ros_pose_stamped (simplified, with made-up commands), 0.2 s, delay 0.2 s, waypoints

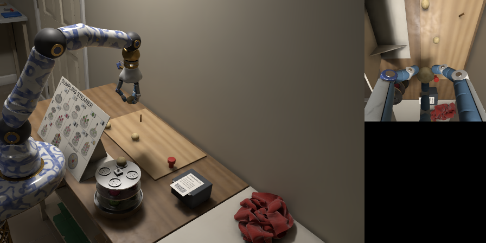R 526 -19 1137, 1 0 -100, 87 -49 1, 31, tips 0 -23 146, 21 12 146, -20 11 146. Base. Camera -189 -1107 1861, 58 62 -53, 76 -64 9
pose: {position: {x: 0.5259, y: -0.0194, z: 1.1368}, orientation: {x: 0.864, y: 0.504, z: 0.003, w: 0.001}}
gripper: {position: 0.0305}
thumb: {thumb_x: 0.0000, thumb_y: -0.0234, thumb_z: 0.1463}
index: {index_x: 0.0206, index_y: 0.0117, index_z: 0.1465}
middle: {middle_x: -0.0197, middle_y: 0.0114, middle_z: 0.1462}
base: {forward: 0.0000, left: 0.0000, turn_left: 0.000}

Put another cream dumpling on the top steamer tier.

pose: {position: {x: 0.4702, y: -0.0948, z: 1.1589}, orientation: {x: 0.862, y: 0.506, z: 0.003, w: 0.003}}
gripper: {position: 0.0161}
thumb: {thumb_x: 0.0000, thumb_y: -0.0181, thumb_z: 0.1443}
index: {index_x: 0.0138, index_y: 0.0075, index_z: 0.1435}
middle: {middle_x: -0.0131, middle_y: 0.0071, middle_z: 0.1439}
base: {forward: 0.0000, left: -0.0002, turn_left: 0.000}
